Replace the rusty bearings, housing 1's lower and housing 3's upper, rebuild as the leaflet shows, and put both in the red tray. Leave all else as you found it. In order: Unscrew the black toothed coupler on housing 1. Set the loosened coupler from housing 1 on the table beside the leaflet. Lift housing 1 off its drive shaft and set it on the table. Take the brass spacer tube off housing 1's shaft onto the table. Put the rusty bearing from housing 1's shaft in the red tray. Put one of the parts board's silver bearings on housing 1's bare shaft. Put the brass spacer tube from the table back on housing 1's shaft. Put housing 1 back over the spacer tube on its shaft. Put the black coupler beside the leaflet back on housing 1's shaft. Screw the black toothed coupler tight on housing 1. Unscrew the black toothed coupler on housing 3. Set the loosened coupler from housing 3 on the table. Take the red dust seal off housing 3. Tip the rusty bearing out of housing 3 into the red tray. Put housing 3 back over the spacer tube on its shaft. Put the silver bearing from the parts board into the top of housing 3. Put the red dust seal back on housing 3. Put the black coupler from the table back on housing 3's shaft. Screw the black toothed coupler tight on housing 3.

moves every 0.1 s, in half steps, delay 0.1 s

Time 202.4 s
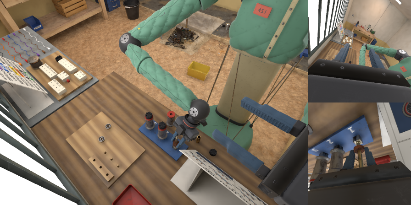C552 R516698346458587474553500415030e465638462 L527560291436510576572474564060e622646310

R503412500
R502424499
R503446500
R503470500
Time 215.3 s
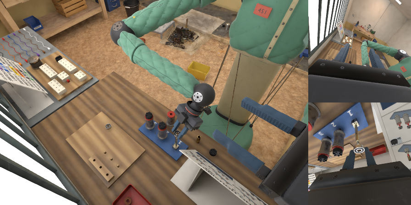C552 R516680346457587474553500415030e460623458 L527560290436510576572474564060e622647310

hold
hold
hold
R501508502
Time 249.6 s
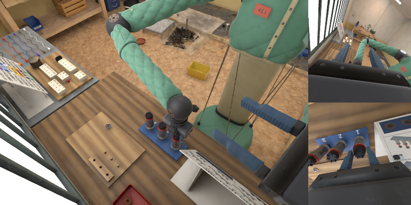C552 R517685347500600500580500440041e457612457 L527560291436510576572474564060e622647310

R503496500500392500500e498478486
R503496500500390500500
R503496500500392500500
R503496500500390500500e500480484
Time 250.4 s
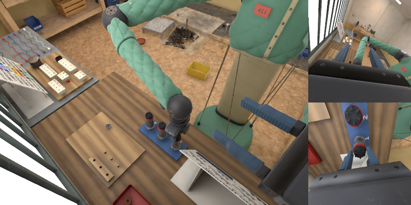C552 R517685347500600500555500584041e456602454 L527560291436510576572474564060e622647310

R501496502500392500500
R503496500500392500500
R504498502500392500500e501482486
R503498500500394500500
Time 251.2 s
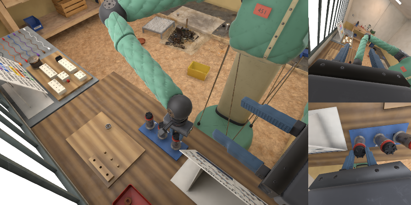C552 R517685347500600500414500551032e456594452 L527560291436510576572474564060e622647310

hold
R503496500500506500500
R503496500500542500500
R503498500500582500500e504512492
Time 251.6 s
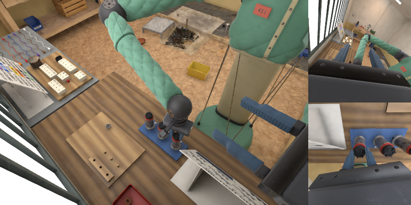C552 R517685347500600500416500554031e456594452 L527560291436510576572474564060e622647310

R503498500500604500500
R503498500500608500500
R501498502500608500500
R503498503500610500500
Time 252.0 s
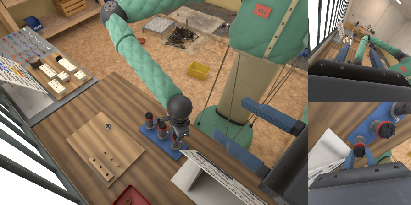C552 R517685347500600500477500597031e456596452 L527560291436510576572474564060e622647310

R504498502500608500500
R504498502500606500500e506522492
R503498500500606500500
R503498500500610500500
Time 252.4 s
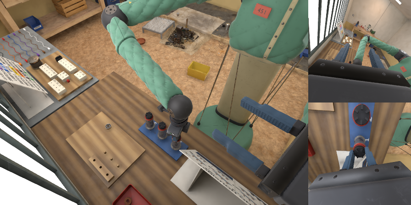C552 R517685347500600500563500578031e456602454 L527559291436510576572474564060e622646310

R503496500500610500500
R503496500500608500500e504526499
R503496500499608498500
R504498502500608500500
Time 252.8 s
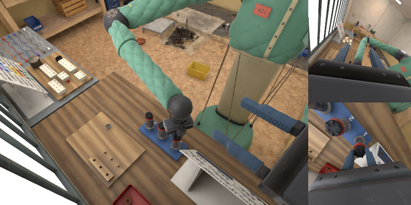C552 R517685347500600500600500506031e457607456 L527560291436510576572474564060e622647310

R504496502500608500500e506524498
R503496500500608500500
R503498500500610500500
R503496500500610500500e507528496
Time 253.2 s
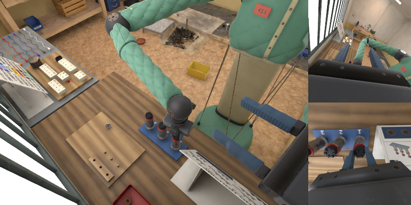C552 R517685347500600500580500440031e457610456 L527560291436510576572474564060e622646310

R504496502498610501500
R503498500500608500500
R503498500499606498500
R503498500498606501500e509528498
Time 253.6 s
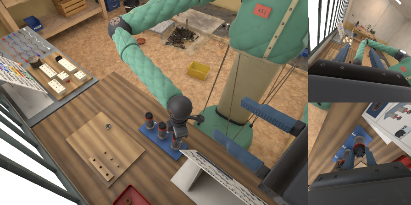C552 R517685347500600500501500400031e459618458 L527560291436510576572474564060e622647310

R503498500498612501500
R503498500500612500514
R503498500500574500509e507520496
R503496500498528501500
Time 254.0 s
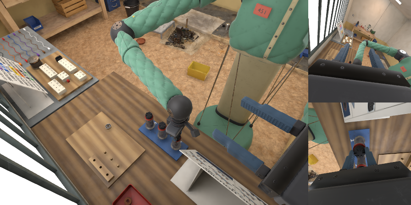C552 R517685347500600500434500425039e460623459 L527560291436510576572474564060e622646310

hold
R503498500500500500500
hold
hold
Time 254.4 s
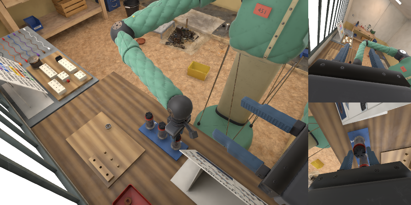C552 R517685347500600500432500427040e460623459 L527560291436510576572474564060e622646310

R503498503500452500500
R503498503500406500500
R503496500500390500500
R503496500500390500500e496474483
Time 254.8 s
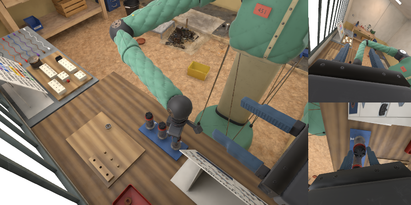C552 R517685347500600500480500402040e459619459 L527560291436510576572474564060e622646310

R503496500500390500500
R501496502500392500500
R501496502500394500500e498478486
R503496500500390500500
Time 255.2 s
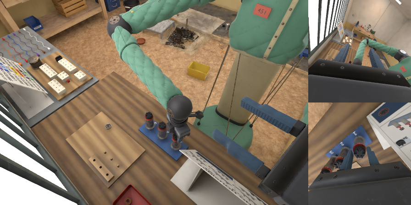C552 R517685347500600500558500419040e457613457 L527560291436510576572474564060e622647310

R503496500500392500500
R503498500500394500500e498480486
R501498502500394500500
R501496502500394500500
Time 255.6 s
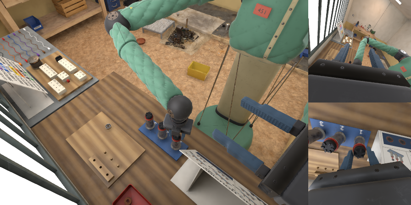C552 R517685347500600500599500486040e457608456 L527560291436510576572474564060e622647310

R503496500500390500500
R503496500500390500500e500480484
R503498503500392500500
R503496500500392500500
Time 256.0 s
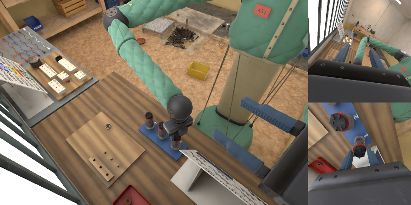C552 R517685347500600500583500555040e456604455 L527560291436510576572474564060e622647310

R503496500500392500500
R503496500500394500500e501484486
R501496502500390500500
R503496500500390500500
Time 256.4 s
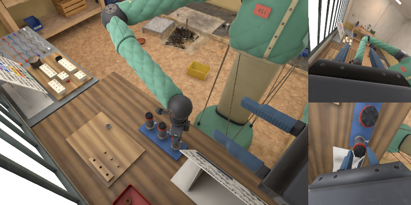C552 R517685347500600500517500599040e456600453 L527560291436510576572474564060e622647310

R504498502500394500500e503486485
R503498500500390500500
R503496500500392500500
R503498503501398502460
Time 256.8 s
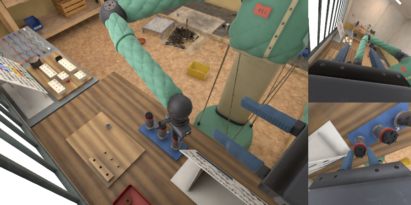C552 R517685347500600500432500574040e456595452 L527560291436510576572474564060e622647310

R501496502500432500500
R503496500500476500500
hold
hold
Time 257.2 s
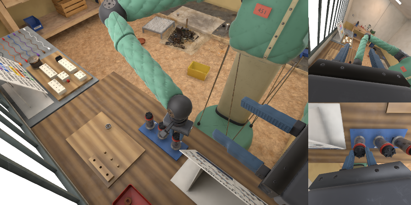C552 R517685347500600500413500550032e456594452 L527560291436510576572474564060e622647310

R503498500500500500500
R503498500500504500500
R503498500500540500500e502506493
R501498502500584500500
R501498502500604500500
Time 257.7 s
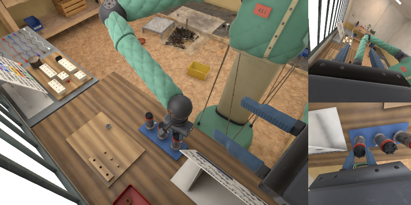C552 R517685347500600500433500574032e456594452 L527560291436510576572474564060e622647310

R503498500500608500500
R503498500500610500500e503524497
R503498500500608500500
R503498500500608500500
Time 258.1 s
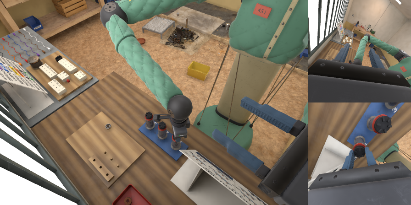C552 R517685347500600500508500600032e456599453 L527560291436510576572474564060e622647310

R504498502500608500500
R503498503500608500500e504524499
R501498502500608500500
R503498500500608500500
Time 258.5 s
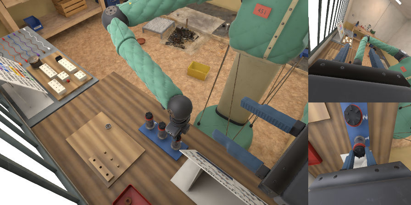C552 R517685347500600500578500563032e456603454 L527560291436510576572474564060e622646310

R504498502500610500500e506526495
R503498500500610500500
R503498500500610500500
R503498500500606500500
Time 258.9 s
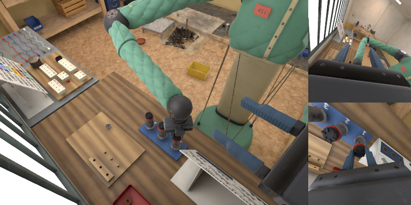C552 R517685347500600500600500496032e456607455 L527560291436510576572474564060e622647310

R503498500500608500500e506524498
R504498502500610500500
R504498502500610500500
R503498500500608500500
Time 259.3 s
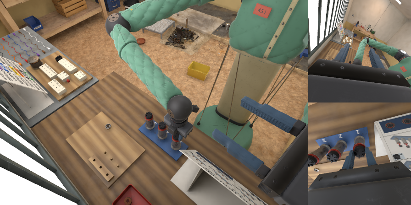C552 R517685347500600500558500418032e458613457 L527560291436510576572474564060e622647310

R503498500500608500500
R503498500500610500500e509530498
R503498500498610501500
R503498500500610500500
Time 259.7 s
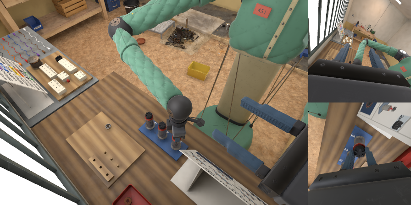C552 R517685347500600500480500402032e459619458 L527560291436510576572474564060e622647310

R503498500500608500515e510528497
R503498500500576500509
R503498500498530501500
hold
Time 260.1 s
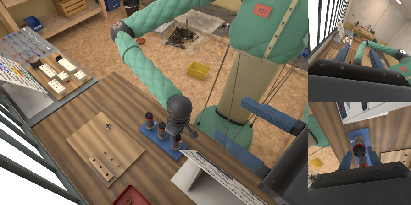C552 R517685347500600500432500426044e460622459 L527560291436510576572474564060e622646310

R501496502500500500500
hold
hold
R504498502
hold
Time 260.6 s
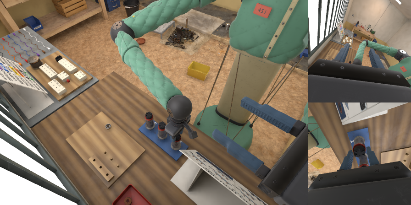C552 R517685347500600500432500427041e460623459 L527560291436510576572474564060e622646310

hold
R503496500
R503496500500482500500
R503496500500438500500
R501498502500404500500
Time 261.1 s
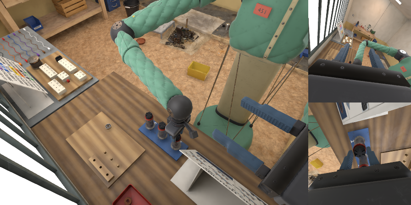C552 R517685347500600500441500419041e459621459 L527560291436510576572474564060e622646310

R501496502500392500500e496476485
R503498500500390500500
R503496500500390500500
R503496500500390500500e497474484
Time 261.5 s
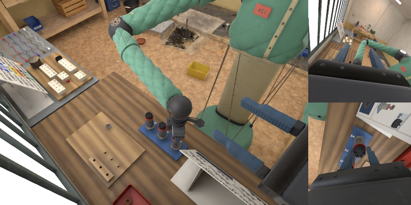C552 R517685347500600500517500401041e458616458 L527560291436510576572474564060e622647310

R501496502498392501500
R503496500498390501500
R503498500500392500500
R503496500500390500500e499476483
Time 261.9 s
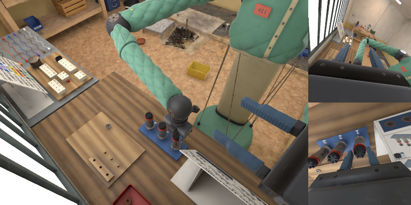C552 R517685347500600500584500445041e457610456 L527560291436510576572474564060e622647310

R501498502500392500500
R501496502500392500500
R503496500500390500500
R504496502500392500500
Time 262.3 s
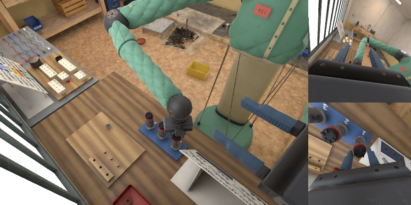C552 R517685347500600500599500514041e456606455 L527560291436510576572474564060e622647310

R504498502500392500500e502482483
R503496500500394500500
R501496502500392500500
R501498502500390500500
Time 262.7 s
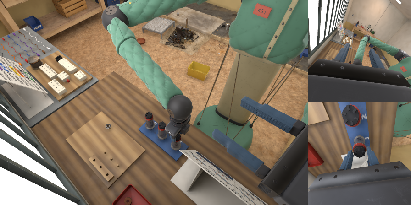C552 R517685347500600500550500587041e456601454 L527560291436510576572474564060e622647310

R501496502500390500500e503482482
R503496500500394500500
R503498500500392500500
R503498500500392500500
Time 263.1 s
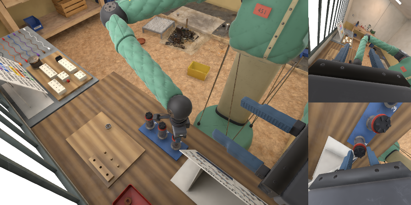C552 R517685347500600500480500598041e456597453 L527560291436510576572474564060e622646310

R503496500500392500500e505486481
R503496500500408500460
R503496500500448500500
R503498503500482500500
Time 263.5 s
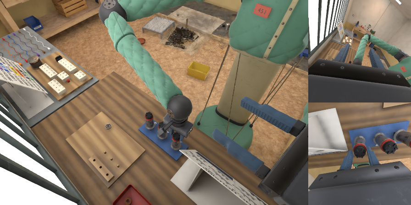C552 R517685347500600500415500552033e456593451 L527560291436510576572474564060e622647310

hold
R503498503500514500500
R503498500501554502500
R503498500501592502500
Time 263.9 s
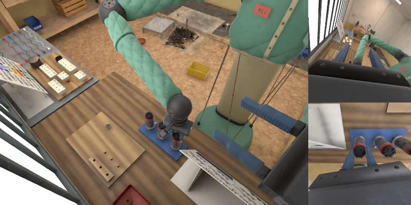C552 R517685347500600500415500553033e456593452 L527560291436510576572474564060e622647310

R503498500500606500500e505522493
R503498503500610500500
R503498503500608500500
R504498502500608500500e503522497
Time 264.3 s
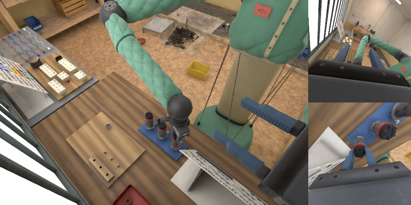C552 R517685347500600500483500599033e456598453 L527560291436510576572474564060e622646310

R503498500500608500500
R503498500500610500500
R503498500500610500500
R503498500500608500500
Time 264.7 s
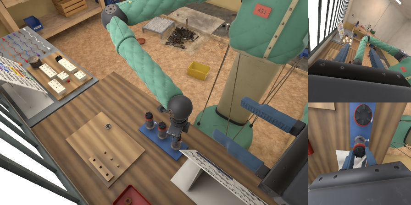C552 R517685347499600500560500580033e456602454 L527560291436510576572474564060e622647310

R501498502499608498500e504522499
R503498503499608498500
R504498502500610500500
R503498500500608500500
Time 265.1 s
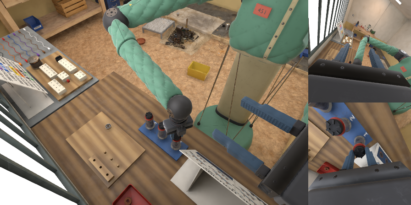C552 R517685347500600500598500520033e456605455 L527560291436510576572474564060e622647310

R503498500500610500500
R503498500500608500500e506526498
R503498500500608500500
R503498500499608498500
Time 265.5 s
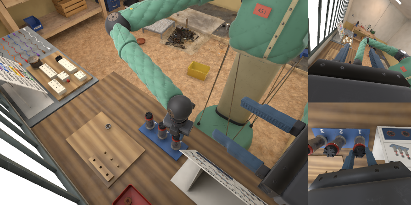C552 R517685347500600500576500435033e457612457 L527560291436510576572474564060e622647310

R503498500500608500500e509530498
R503498500500608500500
R503498500500608500500
R503498500498610501500e509530498
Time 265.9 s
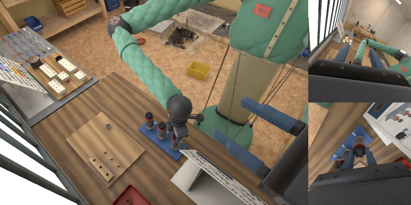C552 R517685347500600500504500400033e459618458 L527560291436510576572474564060e622646310

R503498500498610501500
R503498500500600500514
R503498500500562500508
hold
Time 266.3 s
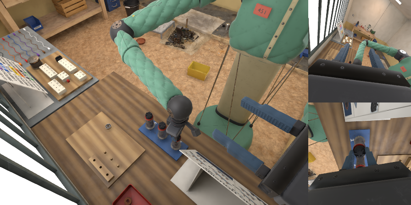C552 R517685347500600501439500421036e460622459 L527560291436510576572474564060e622647310

hold
hold
hold
hold
hold
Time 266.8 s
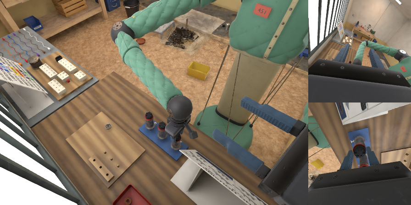C552 R517685347500600500432500426041e460623459 L527560291436510576572474564060e622647310

R501498502500454500500e498486488
R503498500500406500500
R502496499500386500500
R503496500500388500500e496476485
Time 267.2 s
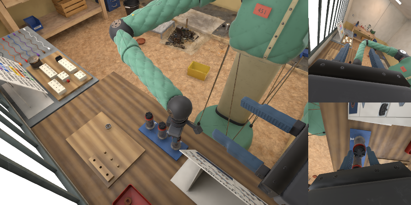C552 R517686347500600500482500402041e459619458 L527560291436510576572474564060e622647310

R501496502500388500500
R503496503500386500500
R503496500500386500500e497476487
R503496500500388500500
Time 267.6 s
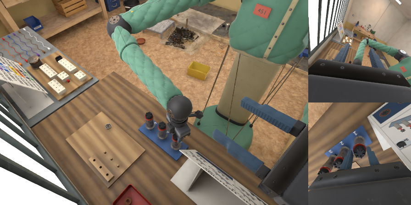C552 R517685347500600500553500415041e458614457 L527560291436510576572474564060e622647310

R503496500500388500500
R504498502500392500500e498478486
R501496502500394500500
R501496502500392500500
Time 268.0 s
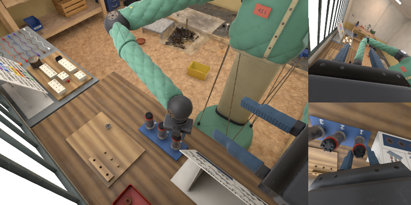C552 R517685347500600500600500491041e457607455 L527560291436510576572474564060e622647310

R503496500500390500500
R503498500500392500500
R503498500500392500500e500482487
R501496502500394500500
